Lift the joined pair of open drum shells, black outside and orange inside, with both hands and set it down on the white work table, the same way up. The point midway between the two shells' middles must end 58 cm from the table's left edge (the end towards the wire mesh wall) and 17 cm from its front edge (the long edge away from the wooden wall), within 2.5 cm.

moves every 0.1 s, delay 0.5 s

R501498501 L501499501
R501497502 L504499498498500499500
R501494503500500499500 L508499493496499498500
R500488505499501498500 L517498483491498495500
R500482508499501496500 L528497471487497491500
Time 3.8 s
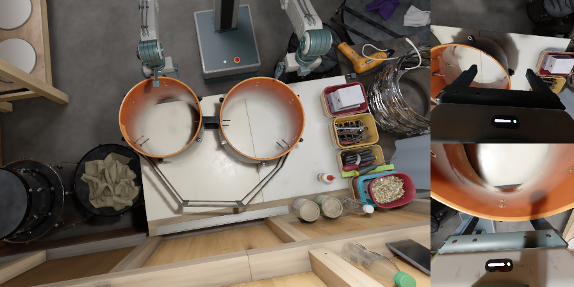C583 R447741352500600500401500484110e435710438 L574716345500600500599500516110e568694429

R498477509499502495500 L536494462483496488500
R498475510499502493500 L541491458481496486500
R497474509499503492500 L542488458480497486500
R497474508499503492500 L543485459480498485500
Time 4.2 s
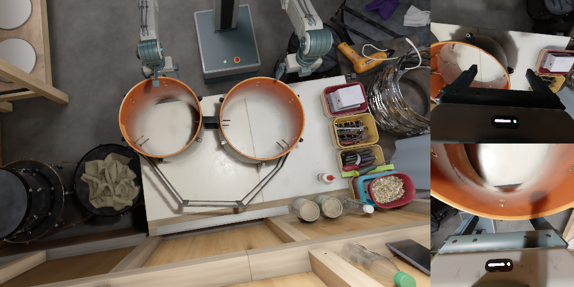C583 R447741352501600500401501484110e435710438 L576716343502600498599499517110e569694429

R495474507499503492500 L543481460480499485500
R495473507498503491500 L543477461480500484500
R494473506498503490500 L542474462481500484500
R494473505498503489500 L540472464481501484500
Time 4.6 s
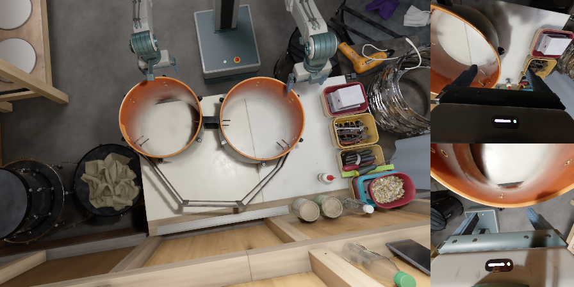C583 R447735354506600499401506486110e429708440 L586715332513597482597491521110e572693427

R493473504499503489500 L538469466481502484500
R492473504499503489500 L536467467481503483500
R492473503498504489500 L535464469482504483500
R491473503498504488500 L533463470482504483500
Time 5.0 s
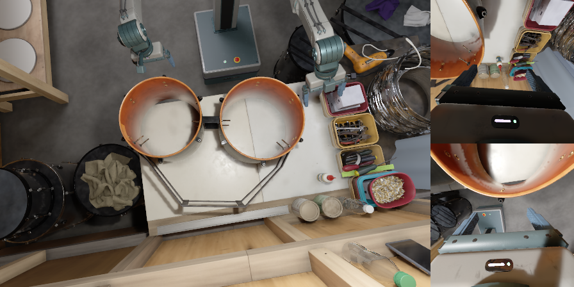C583 R445725356517598496402516489110e419704441 L602708316532585459594478527110e577691425

R491472502498504487500 L530461472483505483500
R490472501498504487495 L528460474483506483495
R489473500498504487500 L525458475483507483500
R488473499497504487491 L522458477484507482491
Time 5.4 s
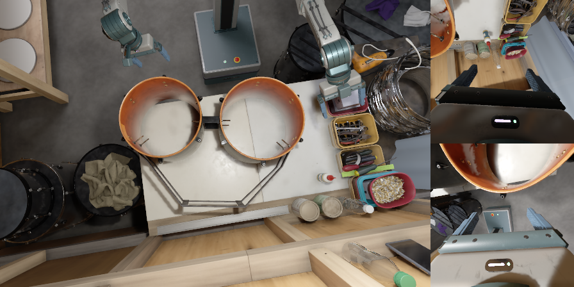C583 R442716357529595494404529492110e407697443 L614699304546567441589467531110e581689423

R487472499497504487500 L518458479485508482500
R487472499497505486486 L515458480486509482495
R487472498498505486500 L511459482486510482500
R486473498498505486496 L509459484487510482495
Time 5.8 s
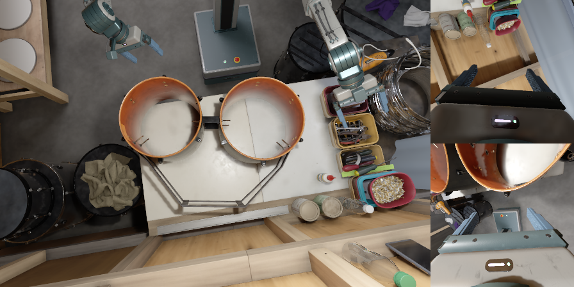C583 R439707358543590490409542496110e395687446 L624686294553544427583456533110e586687421

R486473497498505486500 L506461485487511483500
R486473497497505485495 L503462486488512483496
R485472496497505485500 L500465488489513482500
R484473496497504485500 L497466491490513482497
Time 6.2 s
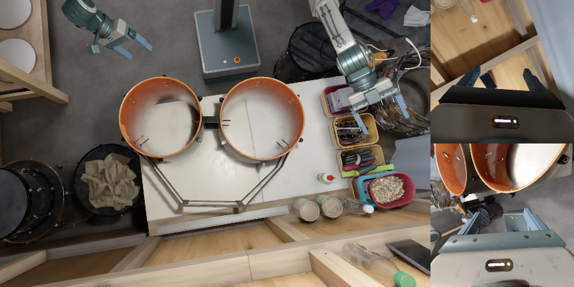C583 R434698357556582485417556499096e384675451 L630672286552519417576445534097e591685419

R484473495497505486500 L494468493491513482500
R484473495497505486500 L492470494491514482500
R483474495498505486500 L490474495492515482500
R482474494498505486497 L488476497493515483500
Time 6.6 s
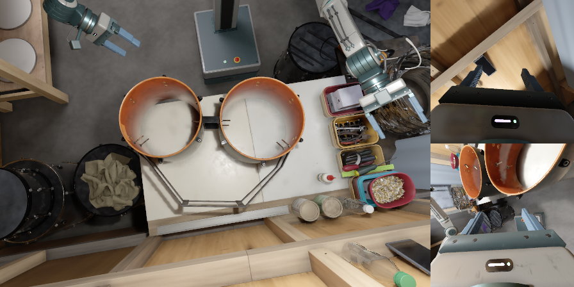C583 R429690355568571479428569502087e376663455 L632659280542497409568435534088e595682417

R482474494497505486497 L487480500494516483500
R482474494497505486497 L485484502495516483500
R482475495497504486500 L484488504496517483500
R482476494497504486500 L484490505497517483500
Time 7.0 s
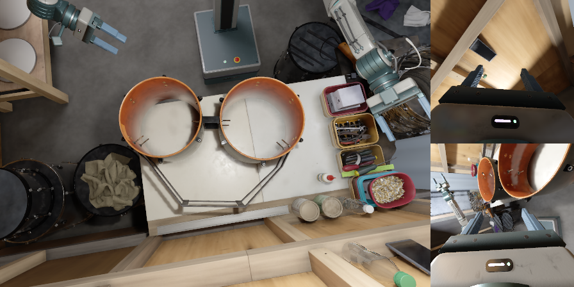C583 R424682353576559474439579503087e371651458 L630650276527481406559426532085e600679416

R482476494497504486500 L483494506498517483500
R482477494498504487500 L483497508499518483500
R482478494498504487500 L484501510500518484500
R482479494498504488500 L485504512501519484500
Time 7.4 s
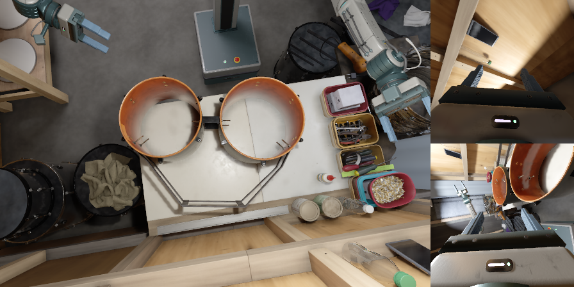C583 R418674350583545467454589504084e369644459 L625644275505470405548417528085e605676415

R483479493498504488500 L486508515502519485500
R483479493498504489500 L488511517503519485500
R483481493498504489500 L489513519503519486500
R483482493498504490500 L491515521504519486500
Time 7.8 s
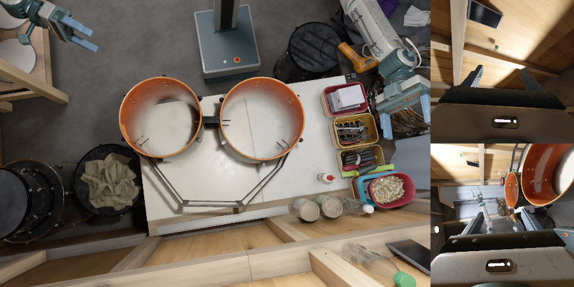C583 R410665347588528462471596503084e369644459 L618642276476470408534408521085e610673415

R483483493498503490500 L492517524505519486500
R483484493498503491500 L494519526506519486500
R486486494499502492500 L497517525506516488500
R490489496499502495500 L499512520505513492500
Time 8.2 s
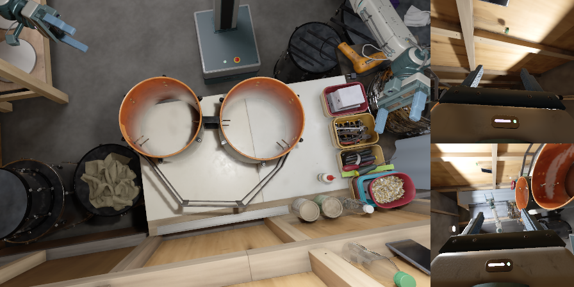C583 R404659344589515457485599502084e370648457 L613645281452479415520403513085e614670414

R495493498499501497500 L500507513503508495500
L501502507
L501500504
hold
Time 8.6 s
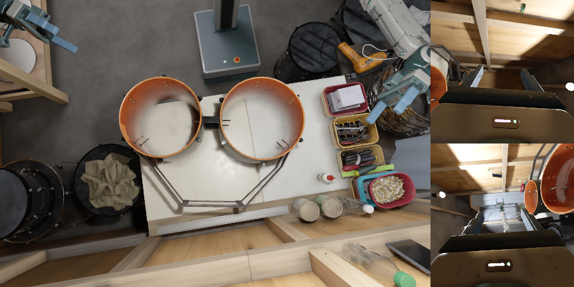C583 R397653340589504454496600500084e372652455 L610651288432493427506400504085e619667414

hold
hold
hold
R502497504 L501498503
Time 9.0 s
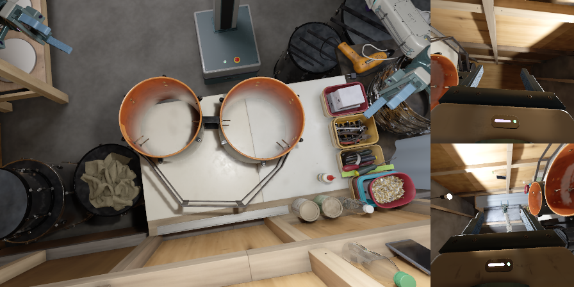C583 R395652339588500453500600500084e373654452 L610654292425500434500400501085e621664414

R502497505 L501497503
R502496505 L501497504
R502497504
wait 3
L501499501
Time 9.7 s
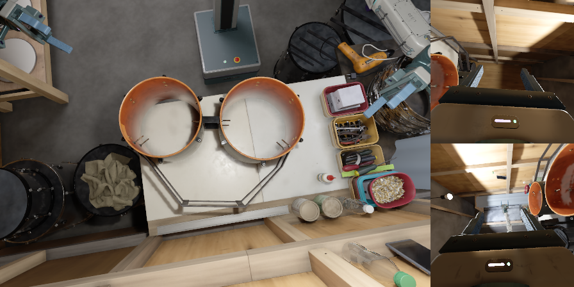C583 R395651339588500453500600500084e373653453 L610654292425500434500400500085e621664414

R501501503 L501501502
R501504503e501509498 L501505502e499503498
R501509503e501514498 L501509503e499508498
R501513502e501519498 L501514502e499513498
R502517502e502523498 L501517501e499516498
R502521502e502527498 L501522501e499520498
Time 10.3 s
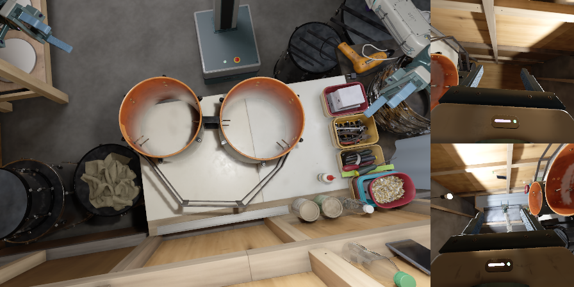C583 R395651340588500453500600500084e373653453 L610654292425500434500400500085e622665414

R502525502e502530498 L501526502e499523498
R501528502e503532497 L501529502e499524499
R501530502e503533497 L501530502e499524499
R501529503e503532497 L501529502e499524498
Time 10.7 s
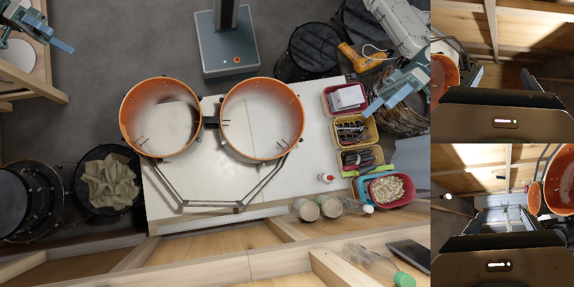C583 R395654340588500452500600500084e373656453 L610657293425500434500400500085e622668414

R501526502e502530498 L500526502e499524498
R501524502e502529498 L500525502e499523498
R501523502e502529498 L501524502e499523498
R501524503e502529498 L501525502e500523498
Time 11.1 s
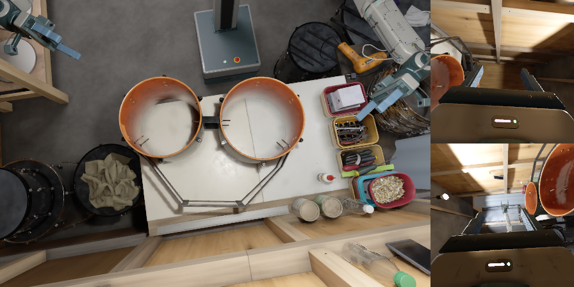C583 R395663340588500452500600500084e373664453 L610666292425500434500400500085e622676414

R501525503e502530498 L501525502e500524498
R501526502e502530498 L501526502e499524498
R501525502e502530498 L501525502e499524498
R501523502e502529498 L501524502e500523498
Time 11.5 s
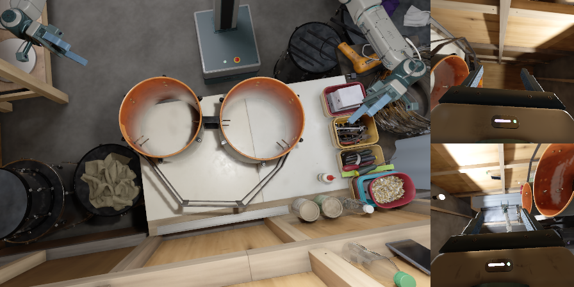C583 R395673340588500452500600500084e373674453 L610676292425500434500400500085e621685414

R502524502e502529498 L501525502e499523498
R502524502e502529498 L501525502e499523498
R502524502e502529498 L501525502e499523498
R501523502e502529498 L501524502e499523498
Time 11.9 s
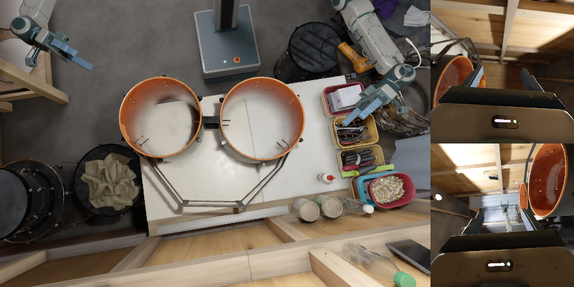C583 R395683340588500452500600500084e373683453 L610685292425500434500400500085e621694414

R501523502e501528498 L500523502e499523498
R501523502e501528498 L500523502e499523498
R501525502e502529498 L501525502e499523498
R501524502e502529498 L501525502e499523498
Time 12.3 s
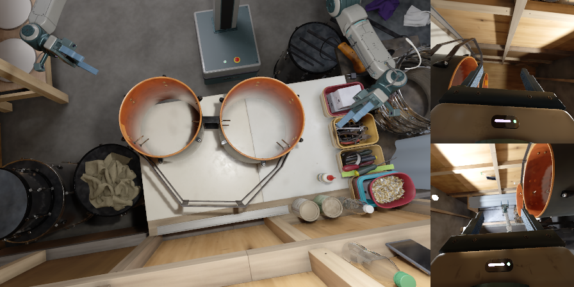C583 R395692340588500452500600500084e373692453 L610694292425500434500400500085e621703414

R501524502e502529498 L501524502e500523498
R501523502e501528498 L501523501e499523498
R501525502e502530498 L501525502e499524498
R501525502e502529498 L501525502e499524498
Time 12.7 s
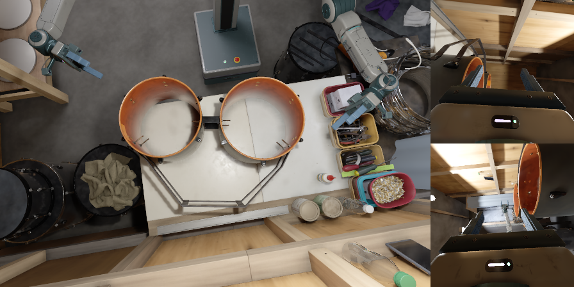C583 R395700340588500452500600500084e373701453 L610703292425500434500400500085e621712414

R501525502e502529498 L500525502e499523499
R501523502e501527498 L500523501e499522498
R501523502e501528498 L500523501e499522498
R501524502e501529498 L501525502e500523498
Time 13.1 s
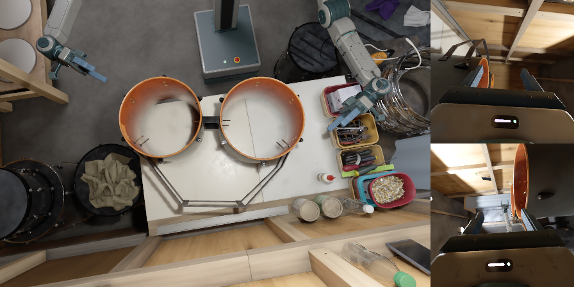C583 R395709340588500452500600500084e373710453 L610712292425500434500400500085e621721414

R501523502e501529498 L501524502e500523499
R501524502e501529498 L501525502e500524499
R501524502e501529498 L501525502e500524498
R501524502e501529498 L501525502e499524498
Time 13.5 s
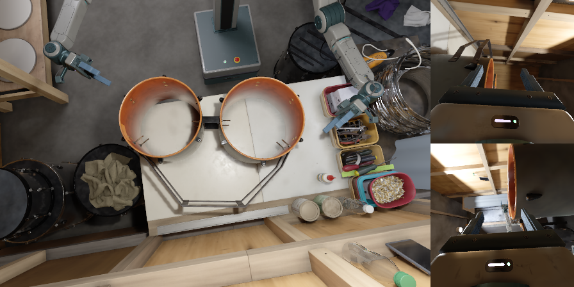C583 R395718340588500452500600500084e373719453 L610721292425500434500400500085e621730414

R501524502e502529498 L501525501e499524498
R501524502e501529498 L501524501e499524498
R501522502e501529498 L500522501e500524498
R501519501e500526498 L500519502e500524498
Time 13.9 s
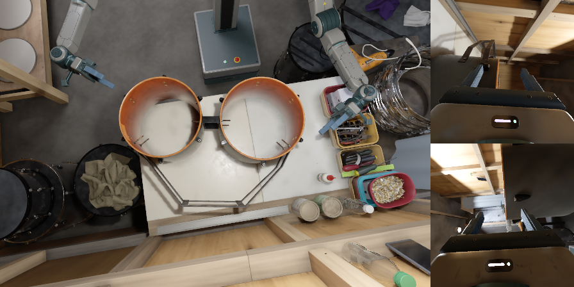C583 R395727340588500452500600500084e373728453 L610730293425500434500400500085e621739414

R501515502e501522498 L500515502e500519498
R501511502e501516498 L501511502e500512499
R501506502e501511498 L501506502e500506499
hold
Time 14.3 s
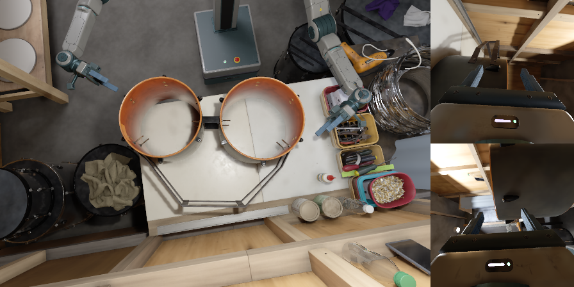C583 R395736340588500453500600500084e373737453 L610739292425500434500400500085e622748414

hold
hold
R504497499 L494498499
R507495495500500500497 L486497496500500500496
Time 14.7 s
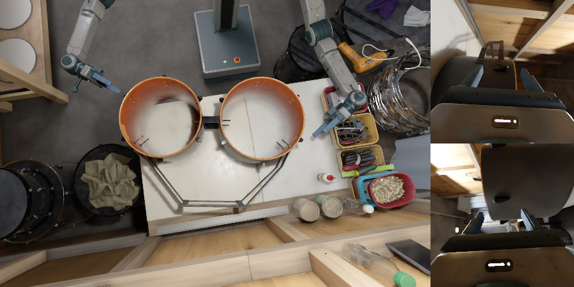C583 R395742340588500452500600500084e373744453 L610745292425500434500400500085e622756414

R513493490 L476495492
R517493486 L469494490500500500492
R521493485500500500496 L466493489
R522493485500500500492 L467494489500500500489
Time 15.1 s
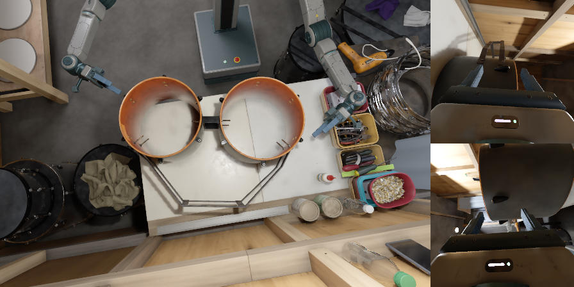C583 R395743340588500452500600500084e373745453 L610746293425500434500400500085e622757414

R523494486 L471495488
R523495487 L474496488
R521497489 L479497489500499500497
R518498492500500500497 L484498491
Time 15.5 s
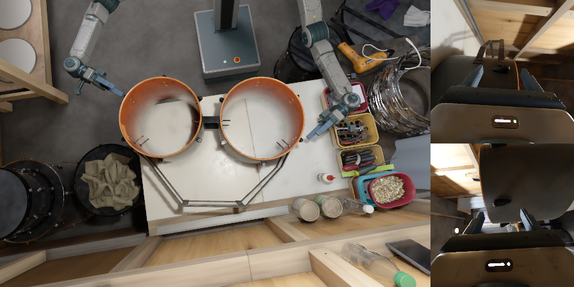C583 R400742336588500453500600500077e375748450 L602745290425500434500400500085e618756412

R513498495 L489499495
R509498498 L493498497
R505498500
hold
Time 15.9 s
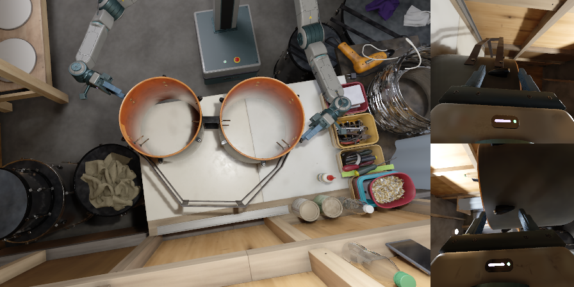C583 R406740331588500453500600500073e379753444 L593743286425500434500400500074e611754409

hold
R501498501500500500460 L501499502500500500460
R501498501500500500460 L501499502500500500460
R501498501499500500460 L501499502500500500460
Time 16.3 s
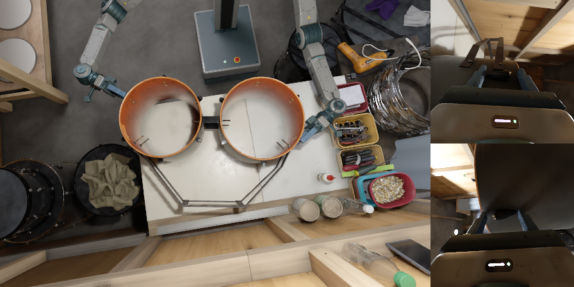C583 R411740328588500453500600500070e382756442 L587743282426500433500400500071e608752407

hold
L500498502500500500460
R501497502500500500460 L500494502499500501460
R501494502499500500490 L500493502499500501490
R501494502499500500490 L500493502499500501490
R501494502499500500490 L501493502499500501490
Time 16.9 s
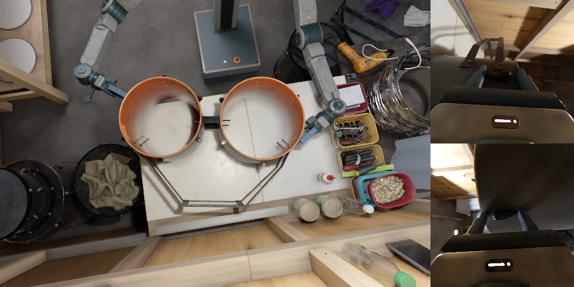C583 R412740328588500453500600500070e382756441 L587743282426500433500400500071e608751407

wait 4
R501491502499501499500 L500490502
R501488502 L500486502
R502480502498501498500 L499478503498500502500
R503470502498500496500 L498469503497500503500
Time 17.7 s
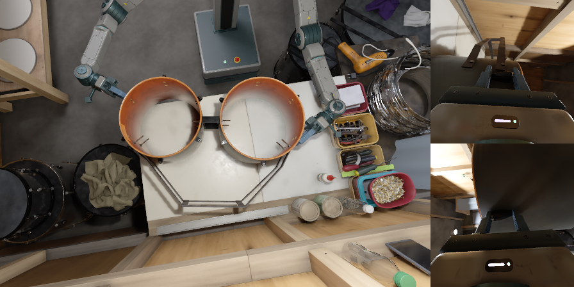C583 R412741328588500453500600500046e382757442 L587745282425501433500400500046e608752407

R504460504497500496500 L498458505
R504451508 L498447508495500504500
R504445511 L499440511
R504441511 L498437511
R504449508 L498445509
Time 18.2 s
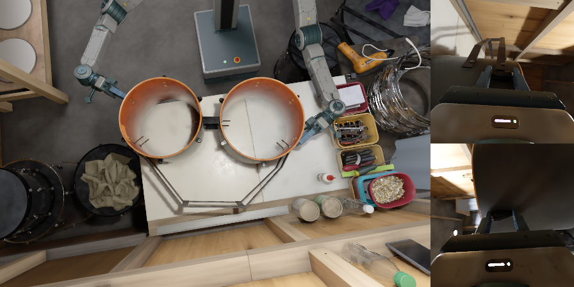C583 R412741327588501453499600501046e381756442 L587745282425501433500400499046e608752408

R504459506 L498454507
R504471506 L498467507
L498474507
hold
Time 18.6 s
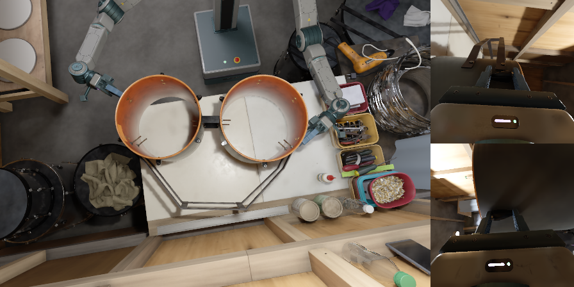C583 R412730327588501452500600503046e380752441 L587735281425501433499400499046e609750407

hold
hold
R508483508 L502479511
R513484509 L508479512
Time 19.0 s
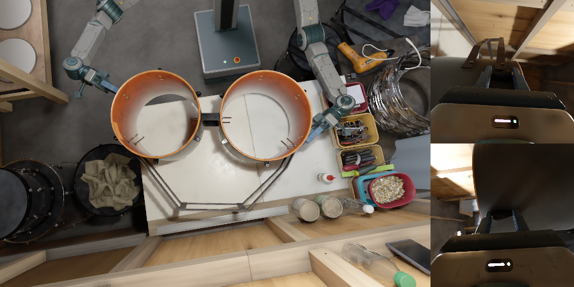C583 R411722326588501452500600503046e379749439 L587727281426501433500400499046e609747406

R523484510 L519479516
R533483512 L528479519496499504500
R542483514 L538479524
R547483515495499497500 L544479526496499504500
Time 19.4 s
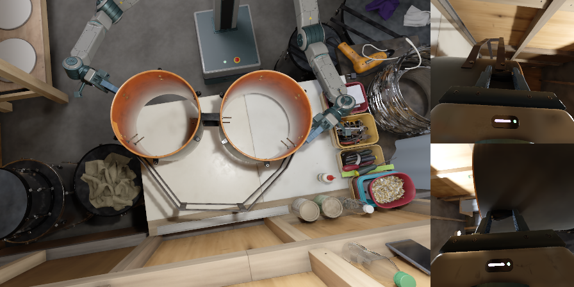C583 R412722327588501452500600502046e379749439 L587726281426501433500400499046e609747406

R550485515 L547480527497498504500
R550487515 L547482526
R549491515495499496500 L546485525497498503500
R547495514 L543489525
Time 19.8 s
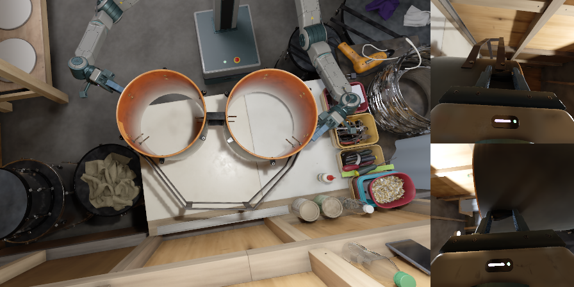C583 R418722327588501452500600502046e379750441 L594727283426501433500400499046e612748407

R541501513 L537496523496499503500
R534507512 L530502519497499503500
R524511510 L519506515
R515513509496499496500 L510507511
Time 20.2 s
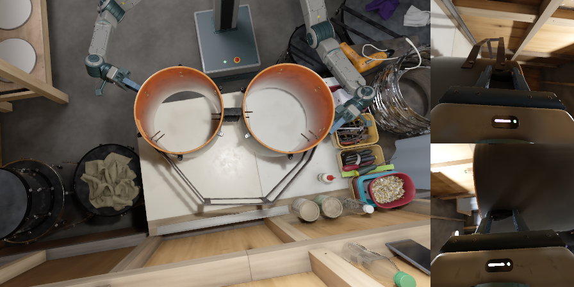C583 R434722329588501453500600502046e380753442 L611727290428501431500400499046e621751411

R508512508496499497500 L503506509
R504510507496499498500 L500504508498500502500
R502508507 L500502507
R501506507497499499500 L500501507499500501500
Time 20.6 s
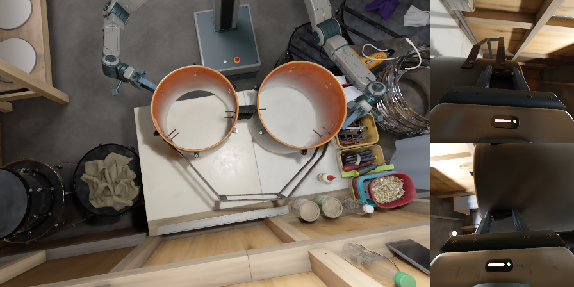C583 R446726331588501453500600502046e383759442 L624731294429500430500400500046e629753416

R501503507497500499500 L500498507
R500499507497500500500 L500495507
R500497507 L500493507499500501500
L500491505
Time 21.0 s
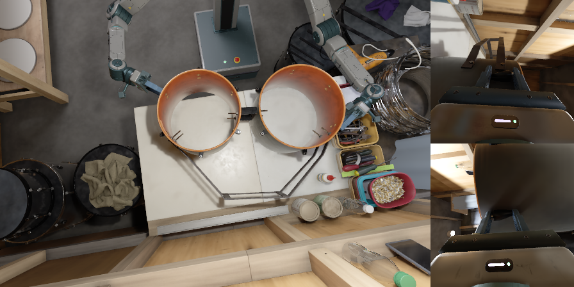C583 R449735332589501454500600502046e385763444 L627740296429500430500400500046e631756418

hold
hold
hold
R499496504499500499534 L500494505500500501534
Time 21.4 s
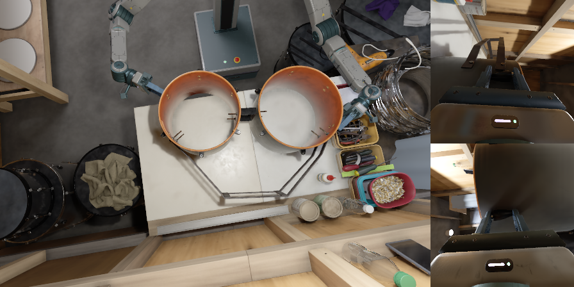C583 R449740333589501454499600501046e386766444 L627744296429500430500400500046e631757419

hold
hold
hold
hold
L500500503
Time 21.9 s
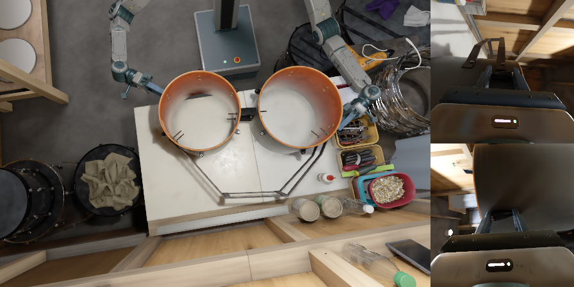C583 R449741333589502454499600501046e386766445 L627744296429501430499400500046e630757418

hold
R500501500
R500499501 L500503501
R497498503 L503501500500498500500
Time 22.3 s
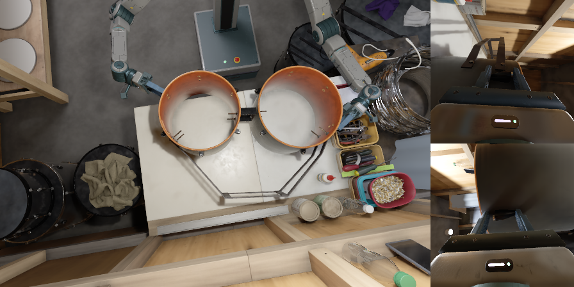C583 R450740333589501455499600500069e386766444 L627743296429500430499400501058e630756418

R492497506 L507499496500495500500
R482498510 L515499491500490500500
R473498514 L523497487500485500500
R467498517 L529495487500482500500
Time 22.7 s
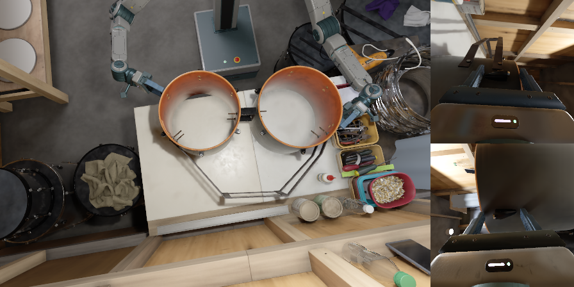C583 R449740333589500454500600500080e387767444 L627743297429500430500400500080e630756418

R465497518 L533492490500480500500
R465497517 L535487495500480500500
R466498516 L535484498500481500500
R472498513 L529484501500485500500
